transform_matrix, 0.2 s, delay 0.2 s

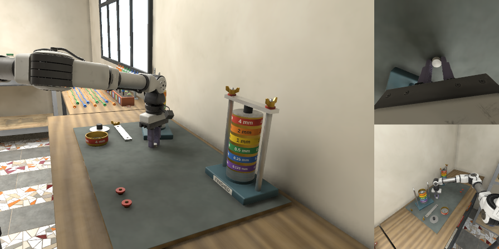R 784 13 887, 0 1 -100, -71 -70 0, 23. Base. Camera 698 -916 1264, 21 93 -30, 98 -20 5
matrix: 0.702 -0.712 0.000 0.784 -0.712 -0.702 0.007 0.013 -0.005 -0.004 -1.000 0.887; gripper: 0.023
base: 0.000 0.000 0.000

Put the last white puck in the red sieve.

matrix: 0.702 -0.712 0.000 0.782 -0.712 -0.702 0.006 0.013 -0.005 -0.004 -1.000 0.899; gripper: 0.000
